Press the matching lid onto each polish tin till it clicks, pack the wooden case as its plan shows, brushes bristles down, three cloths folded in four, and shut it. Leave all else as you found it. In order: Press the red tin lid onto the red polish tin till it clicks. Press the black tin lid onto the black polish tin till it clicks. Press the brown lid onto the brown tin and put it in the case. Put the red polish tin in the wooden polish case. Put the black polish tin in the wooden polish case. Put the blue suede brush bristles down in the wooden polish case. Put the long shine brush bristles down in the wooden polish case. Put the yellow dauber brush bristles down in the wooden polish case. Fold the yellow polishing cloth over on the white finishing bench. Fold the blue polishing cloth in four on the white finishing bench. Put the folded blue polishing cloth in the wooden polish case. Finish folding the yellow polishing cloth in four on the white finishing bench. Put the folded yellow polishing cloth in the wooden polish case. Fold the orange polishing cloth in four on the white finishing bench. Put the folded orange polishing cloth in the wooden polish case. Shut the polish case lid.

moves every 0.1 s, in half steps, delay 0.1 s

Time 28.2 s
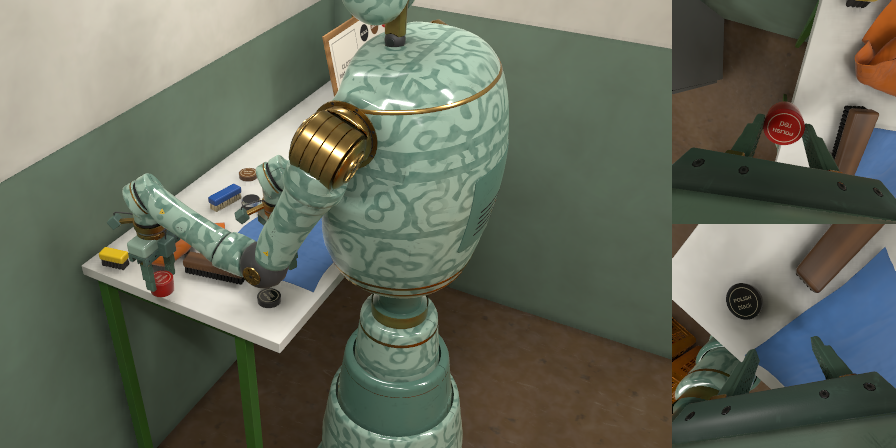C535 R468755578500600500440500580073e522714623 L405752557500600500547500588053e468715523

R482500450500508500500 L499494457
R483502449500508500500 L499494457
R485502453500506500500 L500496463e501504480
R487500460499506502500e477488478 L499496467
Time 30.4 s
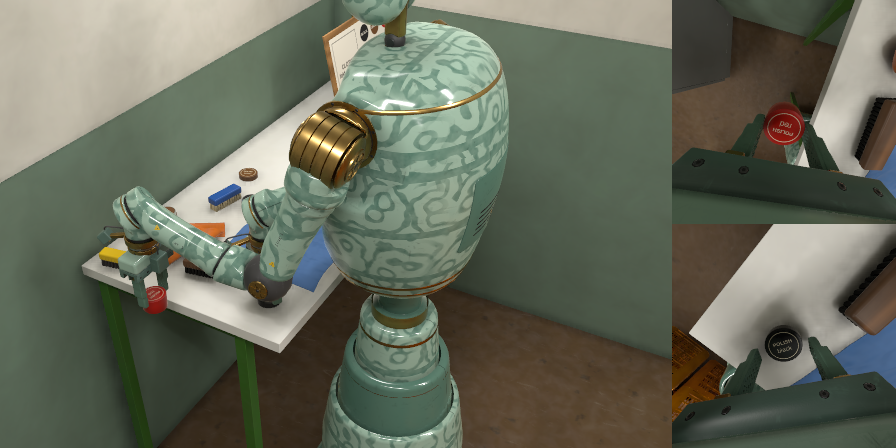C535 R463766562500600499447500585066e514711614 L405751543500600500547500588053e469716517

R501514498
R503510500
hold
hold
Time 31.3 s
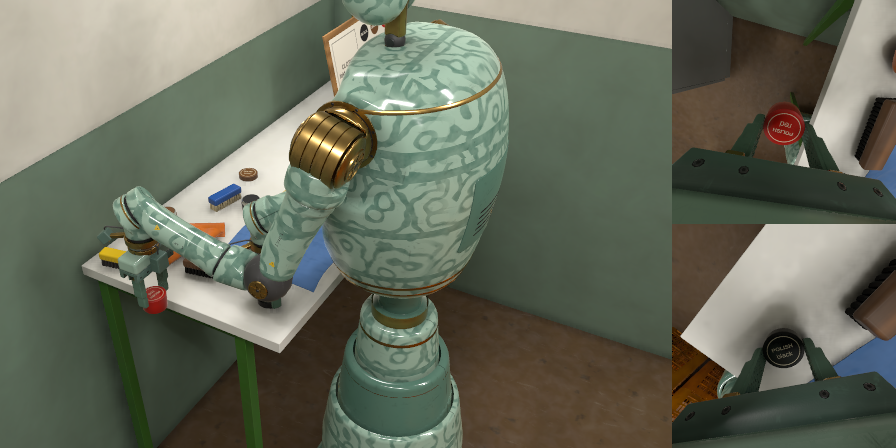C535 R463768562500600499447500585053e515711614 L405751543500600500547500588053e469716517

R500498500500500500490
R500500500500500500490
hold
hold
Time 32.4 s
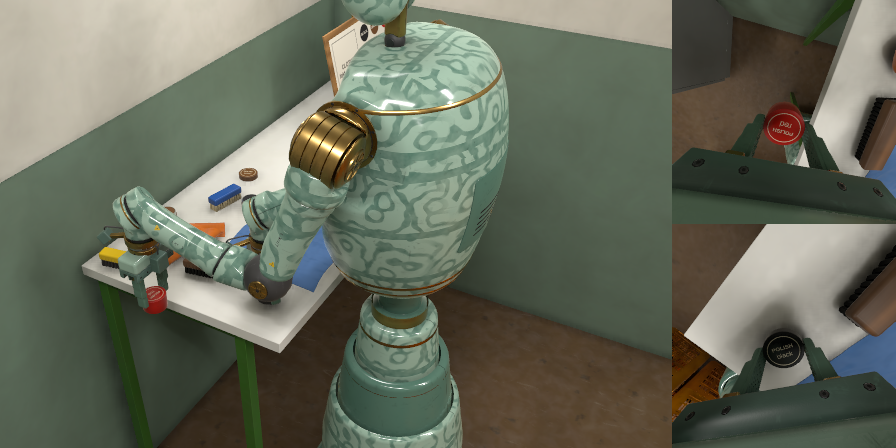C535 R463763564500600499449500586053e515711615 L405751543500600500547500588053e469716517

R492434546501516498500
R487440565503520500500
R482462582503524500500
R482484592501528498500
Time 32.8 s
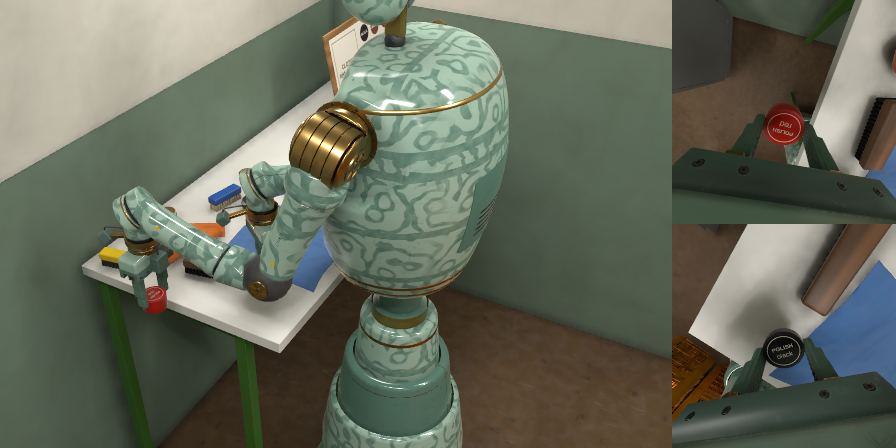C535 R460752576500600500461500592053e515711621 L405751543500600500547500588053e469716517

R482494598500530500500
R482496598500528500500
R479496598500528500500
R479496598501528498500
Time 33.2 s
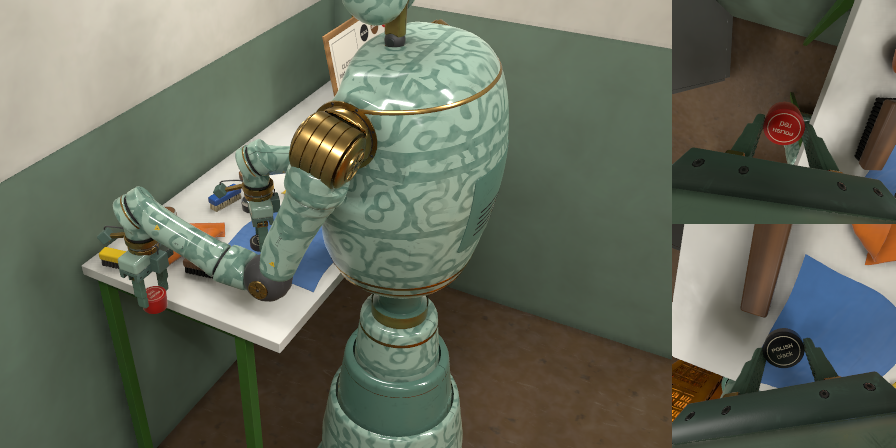C535 R455751599500600499484501599053e518711632 L405751543500600500547500588053e469716517

R481496597503528500500
R481498597502528501500
R479498598500528500500
R481496597500528500500
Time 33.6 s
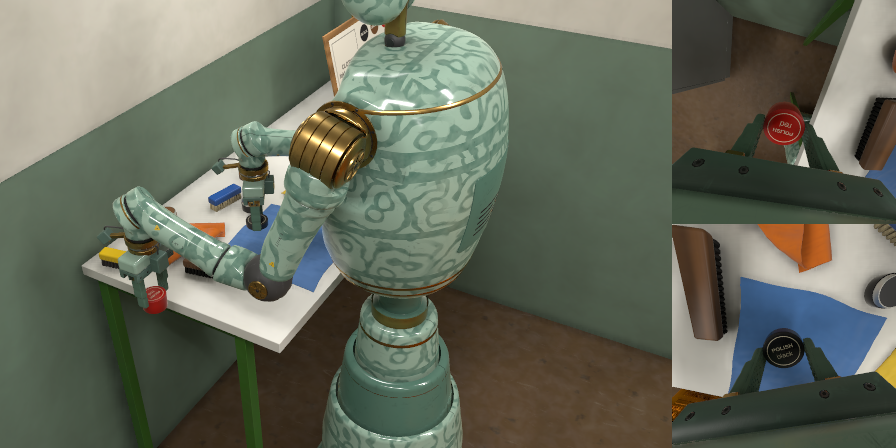C535 R452750617500600500501500600053e519708642 L405751543500600500547500588053e469716517

R481496597500530500500
R481496597502528501500
R481496597502528501500
R481496597502528501500
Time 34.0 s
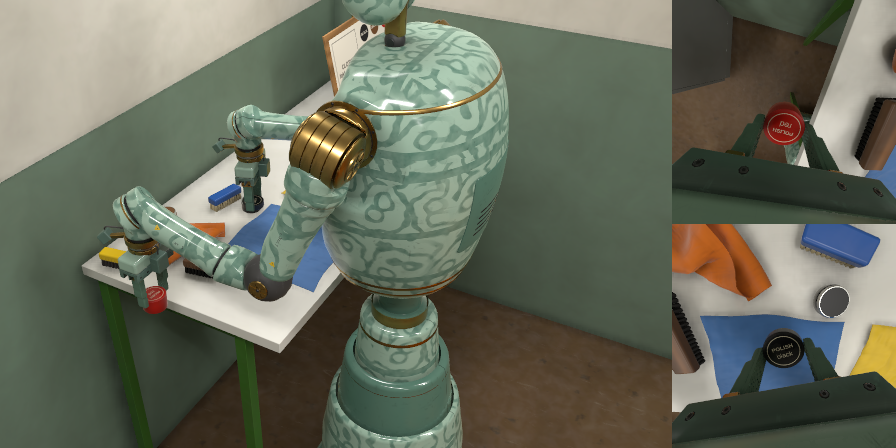C535 R447750640500600500525500597053e518704649 L405751543500600500547500588053e469716517

R484496586500526500500
R486496575502522501500
R490496552502514501500
R494498532502508501500
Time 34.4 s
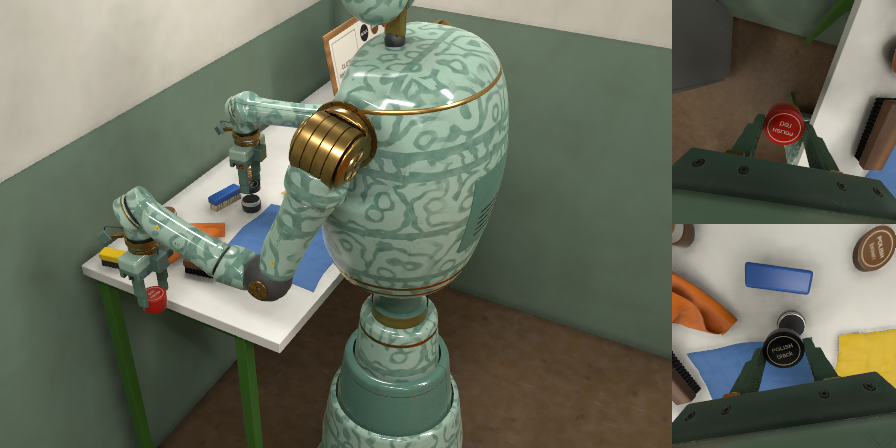C535 R444749653500600500538500593053e517700654 L405751544500600500547500588053e469716517

R498500514500504500500
hold
hold
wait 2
R500500500
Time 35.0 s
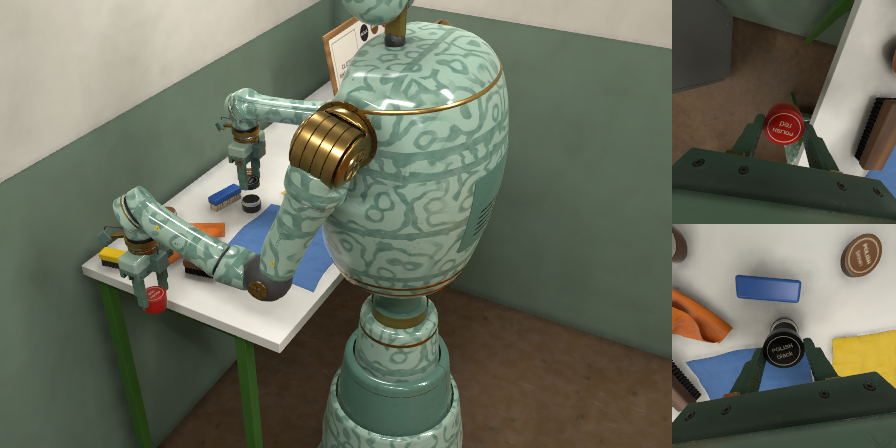C535 R444749654500600500539500592053e516700654 L405751544500600500547500588053e469716517

R500504500
R502510501
R503516500
R502518501
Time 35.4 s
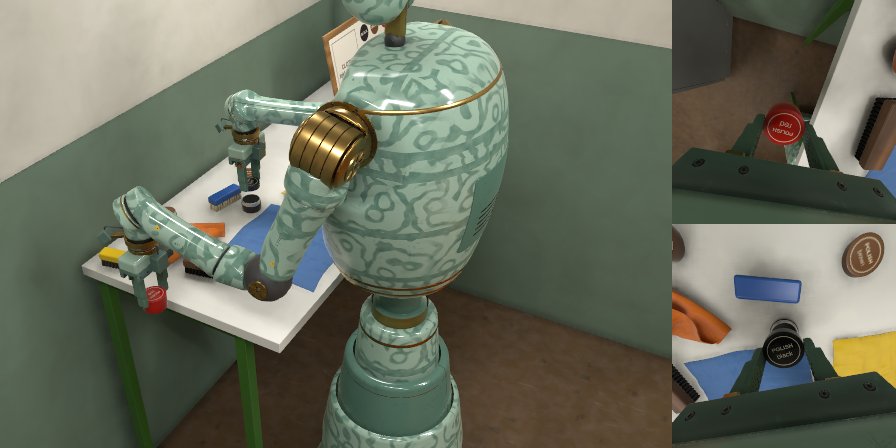C535 R444752655500600500539500592053e516700654 L405751544500600500547500588053e469716517

R500522500
R500522500502502501500
R501522498
R503520500
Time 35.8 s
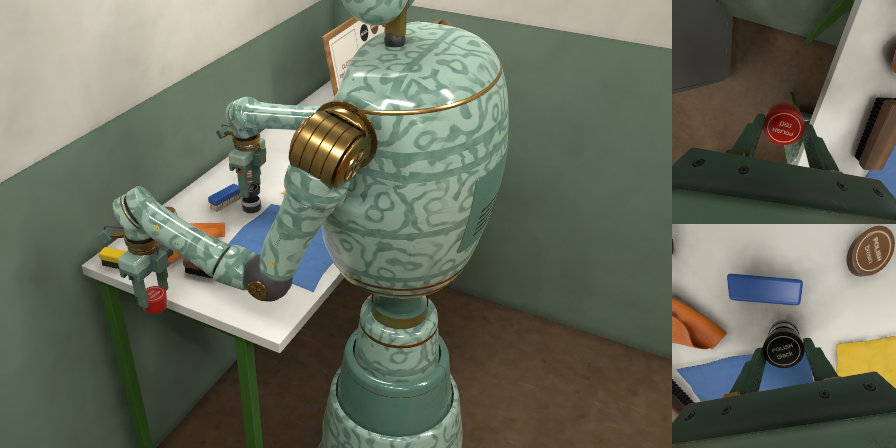C535 R444756655500600500540500592053e517701653 L405751543500600500547500588053e469716517

R501518498
R500512500
R500508500
hold
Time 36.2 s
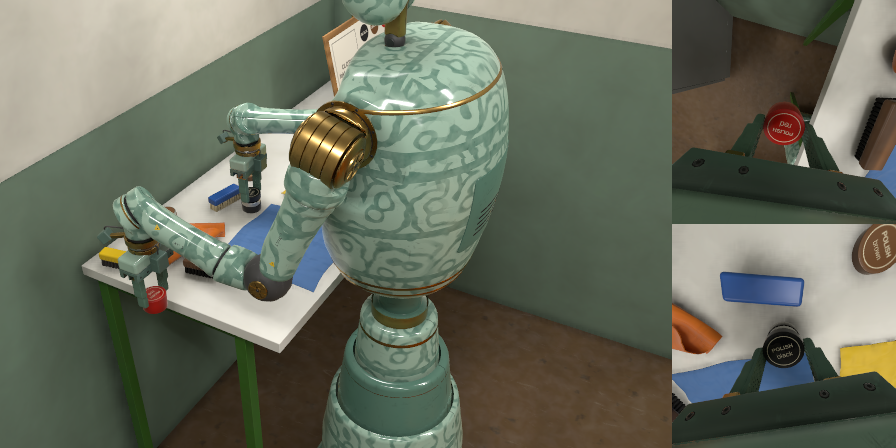C535 R444759655500600500540500592053e517701652 L405751544500600500547500588053e469716517

hold
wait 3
R500502500
R500504500
R501504498
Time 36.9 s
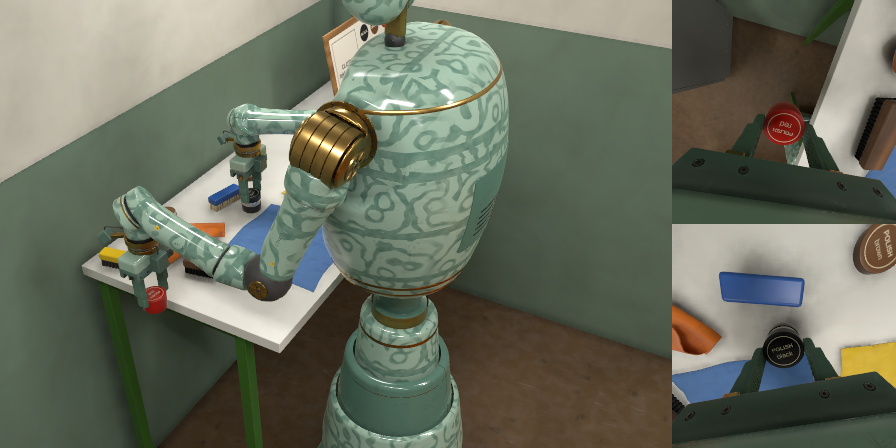C535 R444760655500600500540500592053e516701652 L405751544500600500547500588053e469716517

R501504498
R501506498
R500506500
R502506501
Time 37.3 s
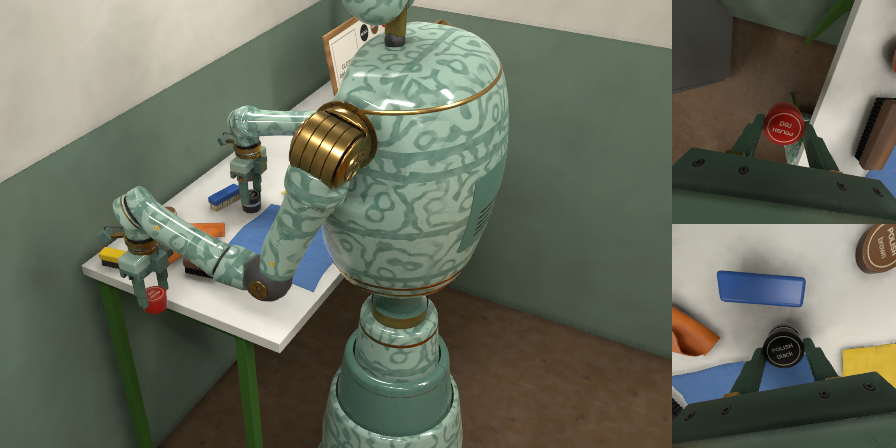C535 R444761655500600500540500592053e516702652 L405751543500600500547500588053e469716517

R502506501
R501506498
R501504498
R500504500
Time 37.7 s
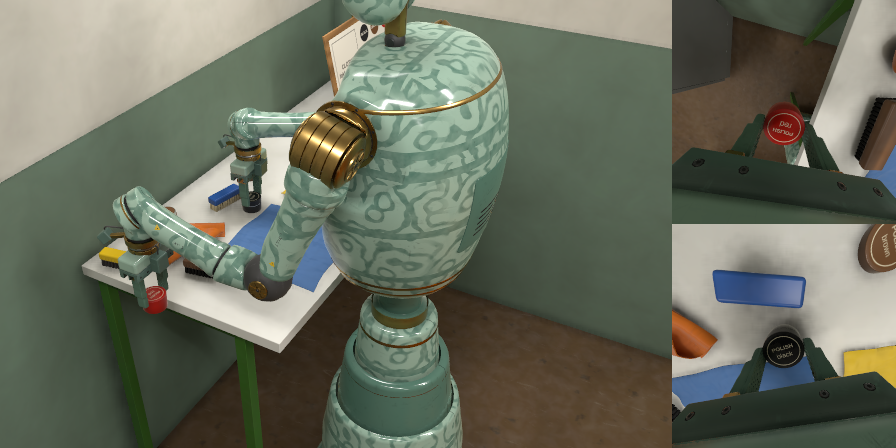C535 R444762655500600500540500592053e516702651 L405751544500600500547500588053e469716517

R500506500
R500508500
R500500500
hold
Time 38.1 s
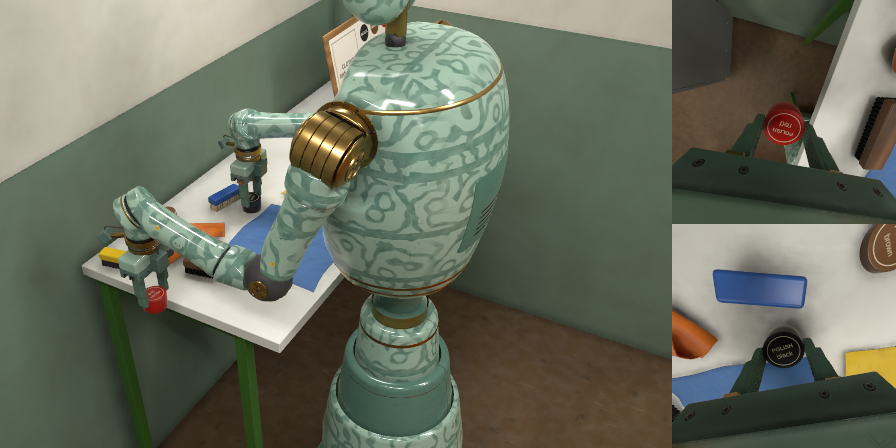C535 R444762655499600500540500592053e516702651 L405750543500600500547500588053e469716517

hold
hold
hold
hold
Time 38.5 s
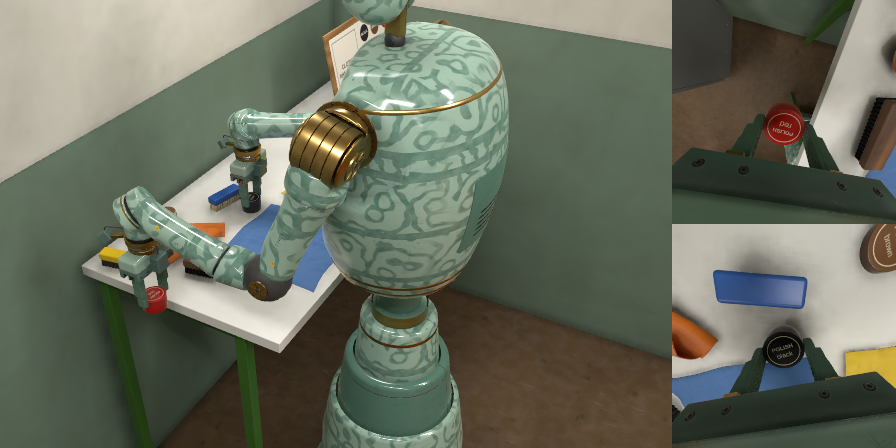C535 R444762655499600500540500592053e516702651 L405751543500600500547500588053e469716517

R503502500
R503506500
R503512500
R502516501
R502518501
hold
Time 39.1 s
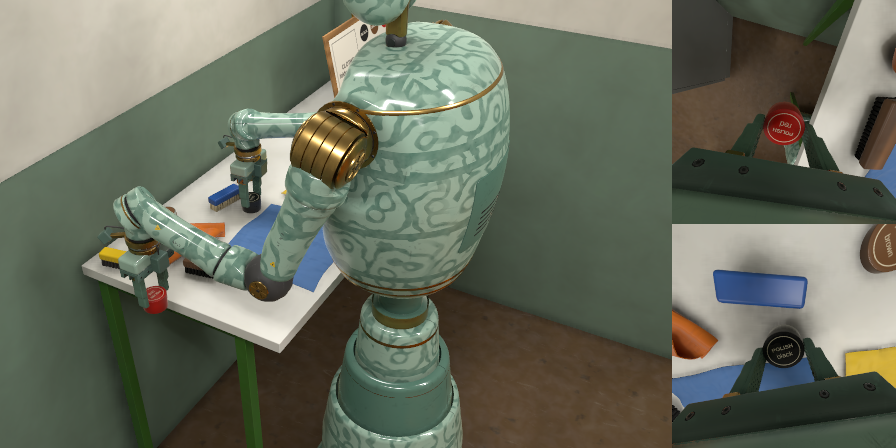C535 R443763655499600500540500592053e516701651 L405750543500600500547500588053e469716517

R503520500
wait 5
R503520500
hold
hold
R500502500
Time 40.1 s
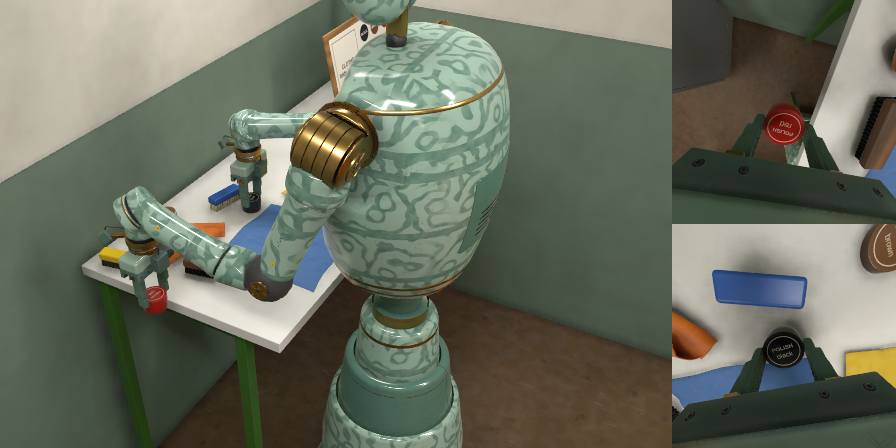C535 R444763655499600500540500592053e516702651 L405750543500600500547500588053e469716517

R503504500500500497517
hold
hold
hold
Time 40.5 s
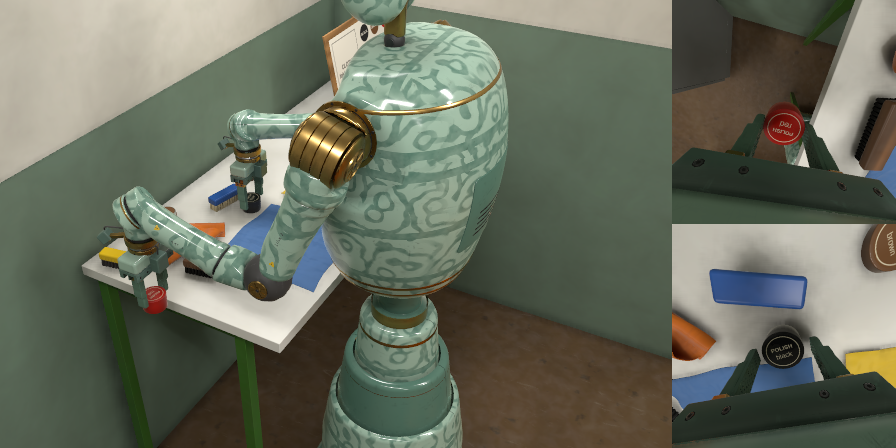C535 R444764655500600500540500592070e516702651 L405751543500600500547500588053e469716517

hold
hold
R500492500
R500484500
R500472500
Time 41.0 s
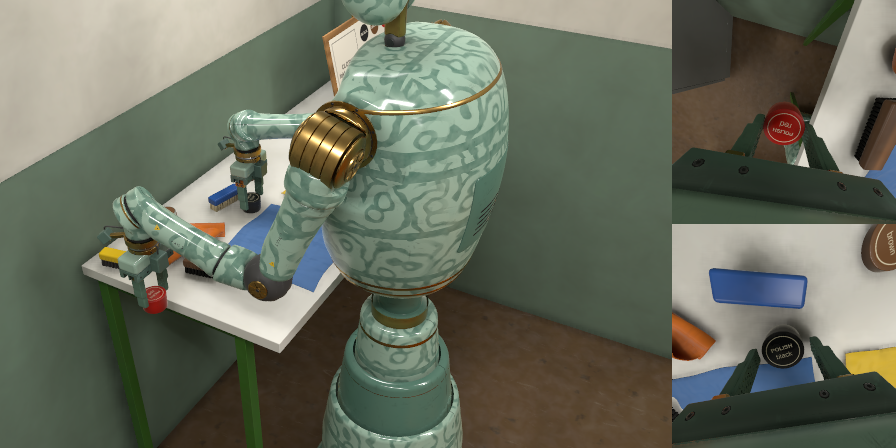C535 R444762655500600500539500592070e516701651 L405751544500600500547500588053e469716517

R499460502500500500503
R501450508
R500450518
R500462534500502500500
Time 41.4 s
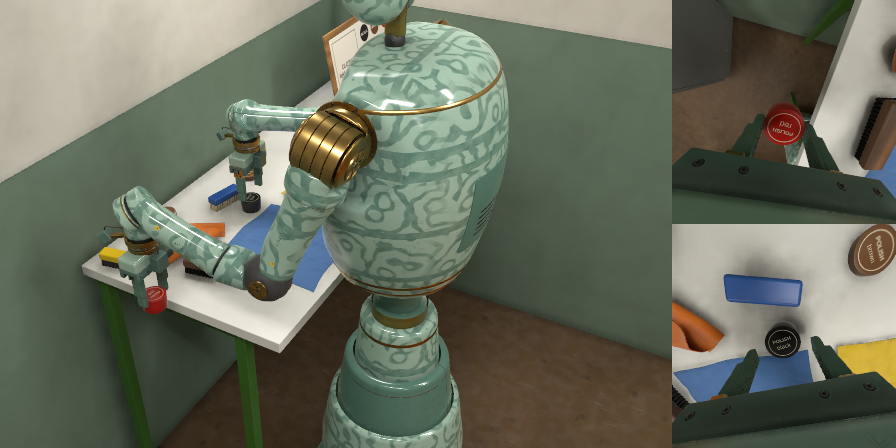C535 R444754656500600500540500592073e516700654 L405751543500600500547500588053e469716517

R501476548500506500500
R503486558500508500500
R502490559500508500500
R501492554500506500500
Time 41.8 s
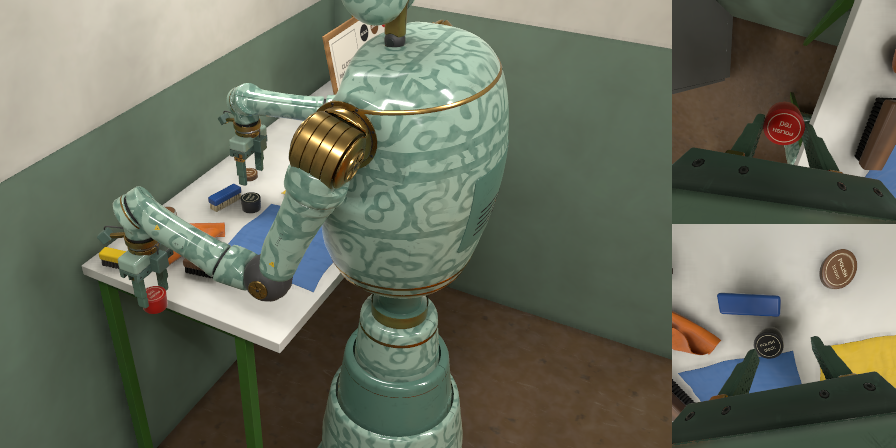C535 R444749666500600500543500590073e516696658 L405751544500600500547500588053e469716517

R502494547500506500500
R501496533
R502496520502502501500
R501498508
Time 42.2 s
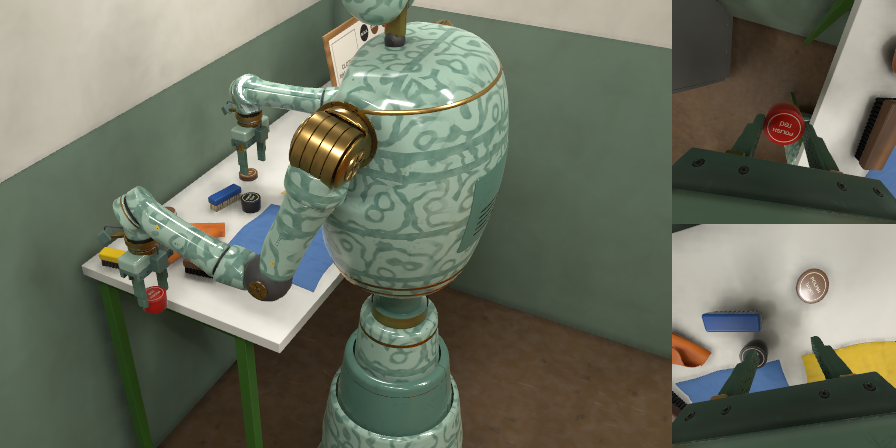C535 R444748675500600500546500589073e515694660 L405751544500600500547500588053e469716517

R500498503500502500500
hold
hold
hold
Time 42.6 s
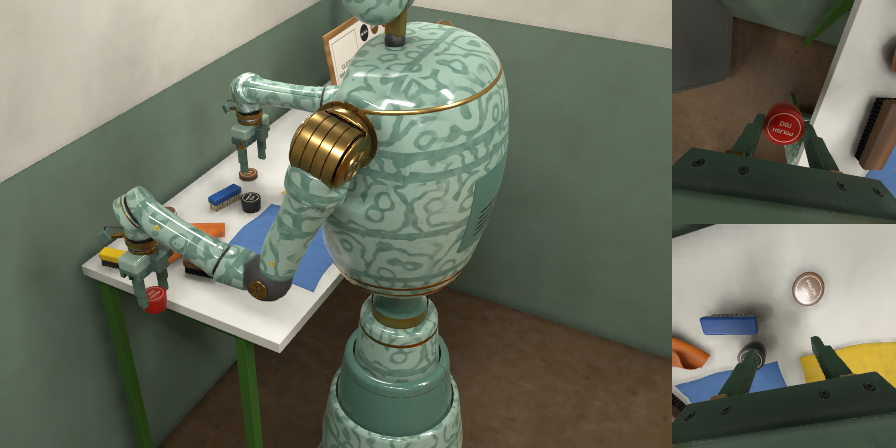C535 R444748676500600500547500588073e515694660 L405751544500600500547500588053e469716517

R501498498 L500502500
Re502510504 L500510500e500510500
R500498500e502518507 L501518498e500522503
Re502526510 L501524498e502530504
Re501528511 L500528500e500534506
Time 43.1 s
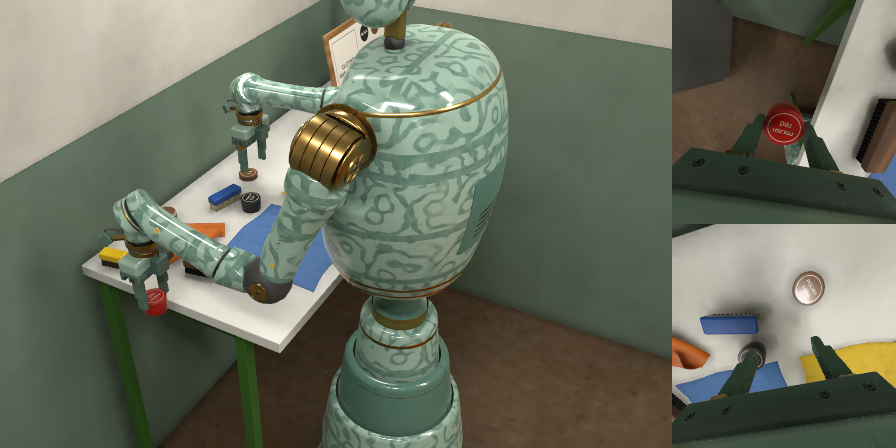C535 R444748676500600500547500588073e515697662 L405753543500600500547500588053e469720517

Re500532513 L502534501e499538504
R500496500e500536513 L502538501e499542504
Re498536514 L501540498e500544506
Re497536516 L501540498e500546506
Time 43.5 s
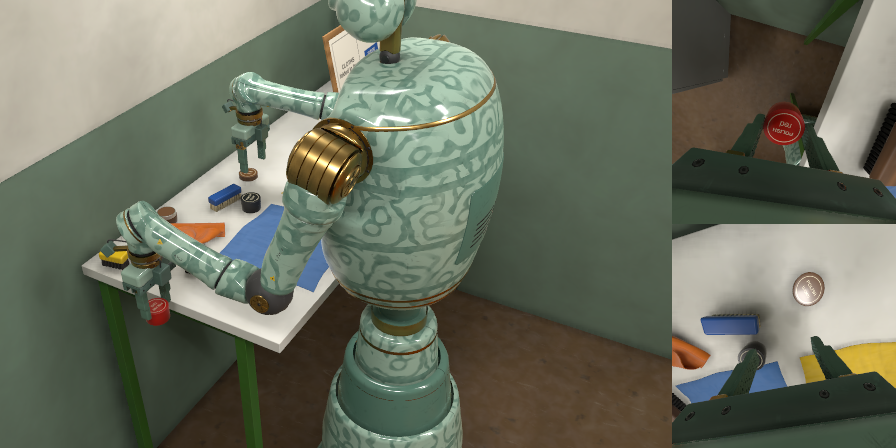C535 R444748676500600500547500588073e515704664 L405761544500600500547500588053e469729518

Re496534517 L501540498e499546507
Re496532517 L500540500e499544507
R501500498e497528519 L500536500e498542506
Re497522519 L500530500e499536504
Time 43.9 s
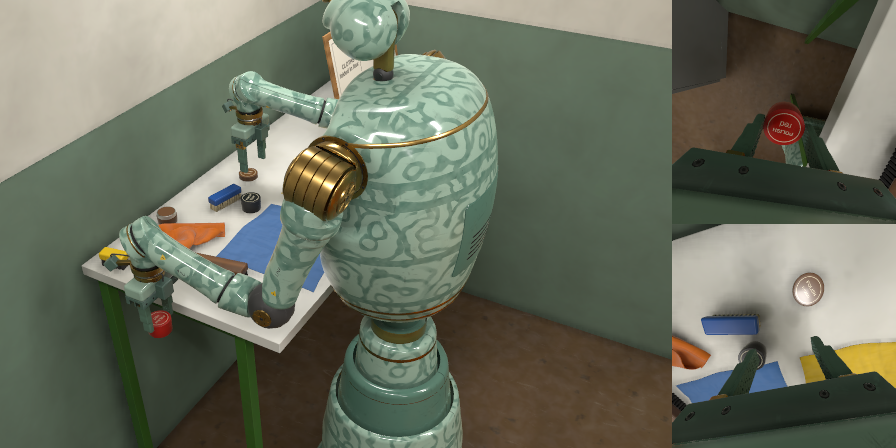C535 R444748676500600500547500588073e514711668 L405771544500600500547500588053e469738519

R500500500e497518516 L500526500e499530504
Re497514513 L500520500e499524504
R500502500 L501514498e500516503
Le500508500
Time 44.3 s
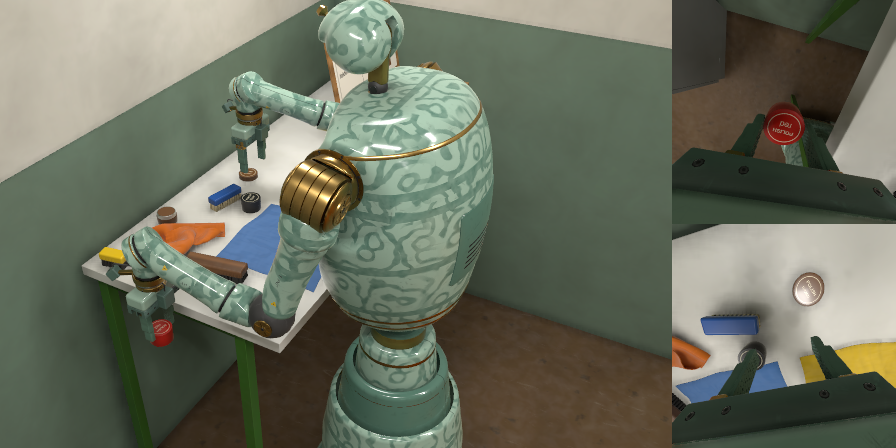C535 R444748676500600500547500588073e513714671 L405775544500600500547500588053e469743520

R501500498
hold
hold
R500504506500502500500 L500500500
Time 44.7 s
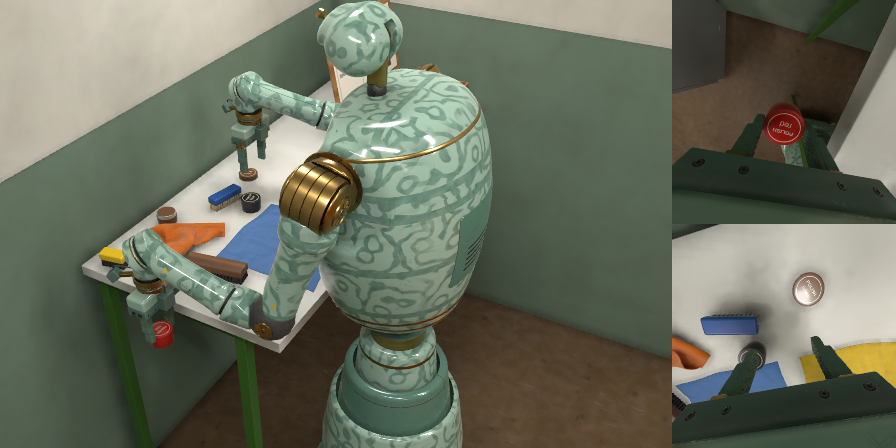C535 R444748676500600500547500588073e513714671 L405776543500600500547500588053e469744520

R497506513500506500500
R492512528500514500500
R487516539500522500500
R483520551500528500500
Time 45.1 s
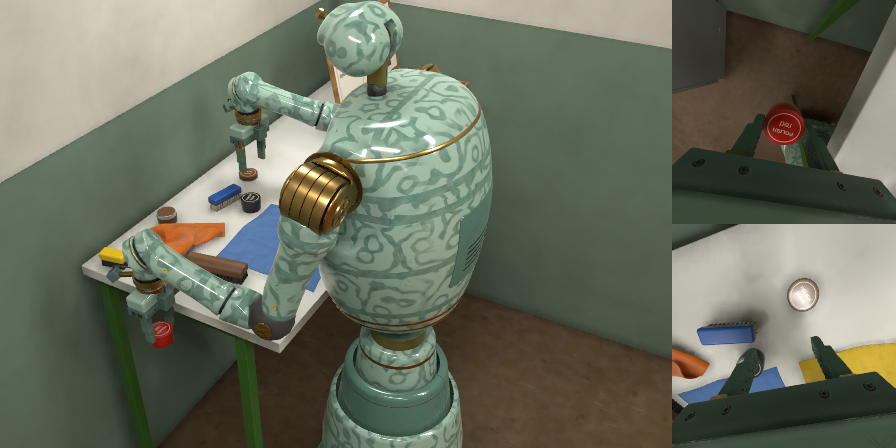C535 R442750681500600500555500583073e511714670 L405776543500600500547500588053e469744520

R480520557502530501500
R483520554502528501500
R485518548502524501500
R490514533502518501500
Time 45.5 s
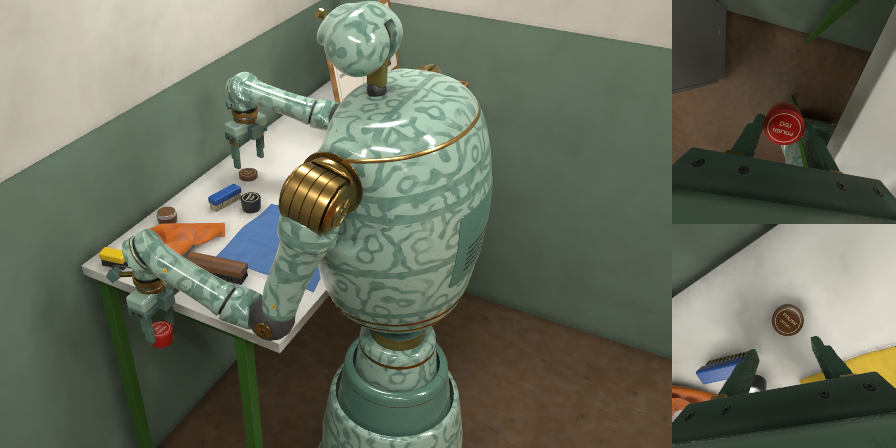C535 R438755693500600500572500570073e507710669 L405776544500600500547500588053e469744520

R493506520502512501500
R498502512
hold
hold
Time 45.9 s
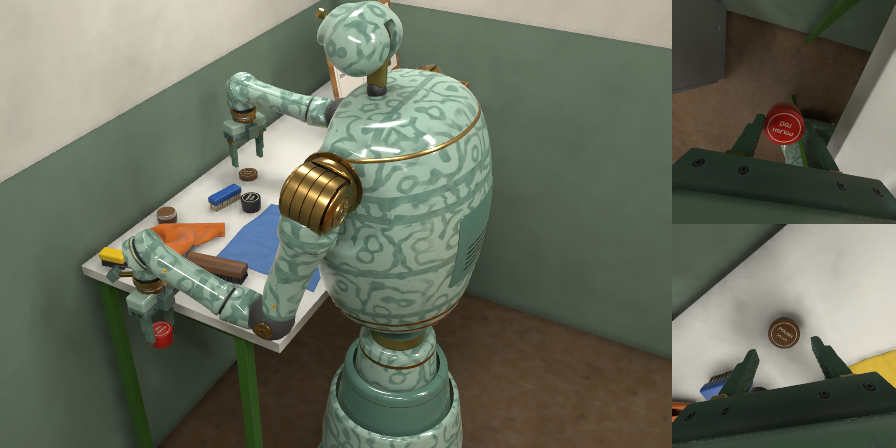C535 R437756695500600500574500567073e505708669 L405776543500600500547500588053e469744520

hold
R500502500
R500508500500500500497
R500516500
R500524500
